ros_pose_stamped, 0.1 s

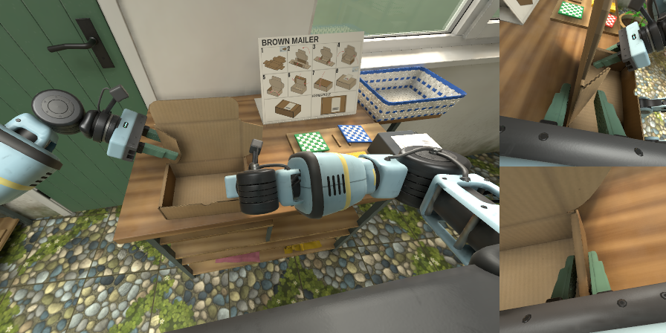R 523 -58 26, 66 1 -75, -1 -100 -2, 18. L 574 112 130, -3 -82 -57, -100 3 1, 35. Base. Head -10 50. Camera 205 -13 473, 63 -11 -77, -18 -98 0
right_pose: {position: {x: 0.5228, y: -0.0582, z: 0.0257}, orientation: {x: -0.936, y: 0.007, z: -0.351, w: 0.007}}
right_gripper: {position: 0.0176}
left_pose: {position: {x: 0.5739, y: 0.1124, z: 0.1302}, orientation: {x: 0.617, y: -0.637, z: 0.319, w: 0.334}}
left_gripper: {position: 0.0346}
base: {forward: 0.0000, left: 0.0000, turn_left: 0.000}
head: {pan: -0.179, tilt: 0.881}

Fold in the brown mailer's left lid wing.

right_pose: {position: {x: 0.5236, y: -0.0581, z: 0.0227}, orientation: {x: -0.933, y: 0.007, z: -0.359, w: 0.006}}
right_gripper: {position: 0.0443}
left_pose: {position: {x: 0.5760, y: 0.1040, z: 0.1291}, orientation: {x: 0.599, y: -0.651, z: 0.313, w: 0.346}}
left_gripper: {position: 0.0000}
base: {forward: -0.0001, left: -0.0001, turn_left: 0.000}
head: {pan: -0.177, tilt: 0.878}
